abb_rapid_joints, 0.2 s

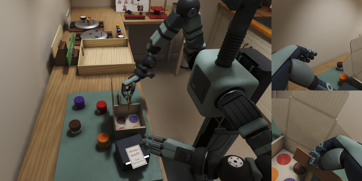R joints 159 -15 0 138 -28 26 21, 440 -60 1006, 7 46 -88, 100 -4 6, 0, tips 13 35 105, 20 47 105, 5 45 106, -8 34 50. L joints 138 107 81 128 52 -24 -44, 394 294 1156, 23 -71 -67, -91 8 -40, 81, tips 13 10 103, 18 -89 104, 3 -89 105, -11 -90 102. Torso joints 718. Base. Camera 534 580 1619, -15 -74 -66, -99 16 5
T_ROB_R: MoveAbsJ [159.2,-14.5,0.5,137.6,-28.4,25.9,20.8], vmax, fine, tool0;
T_ROB_R: g_MoveTo 0.0;
T_ROB_R: Set_thumb [12.7,34.5,105.2];
T_ROB_R: Set_index [20.1,46.6,105.2];
T_ROB_R: Set_middle [4.8,45.4,106.1];
T_ROB_R: Set_ring [-8.4,33.7,50.4];
T_ROB_L: MoveAbsJ [138.1,106.7,81.2,127.7,52.0,-24.0,-44.1], vmax, fine, tool0;
T_ROB_L: g_MoveTo 80.6;
T_ROB_L: Set_thumb [12.6,10.3,103.3];
T_ROB_L: Set_index [17.8,-89.0,104.3];
T_ROB_L: Set_middle [3.4,-89.5,105.3];
T_ROB_L: Set_ring [-10.6,-90.1,102.1];
Set_torso [718.3];
Set_base [0.0,0.0,0.0];

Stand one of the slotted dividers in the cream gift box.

T_ROB_R: MoveAbsJ [161.6,-16.7,15.0,130.6,-14.7,18.6,34.5], vmax, fine, tool0;
T_ROB_R: Set_thumb [13.6,44.0,102.3];
T_ROB_R: Set_index [19.1,42.8,103.5];
T_ROB_R: Set_middle [4.6,40.0,103.7];
T_ROB_R: Set_ring [-8.4,33.7,49.2];
T_ROB_L: MoveAbsJ [138.1,106.7,81.1,127.9,51.8,-23.8,-44.1], vmax, fine, tool0;
Set_torso [719.2];
Set_base [-0.1,-0.1,0.0];
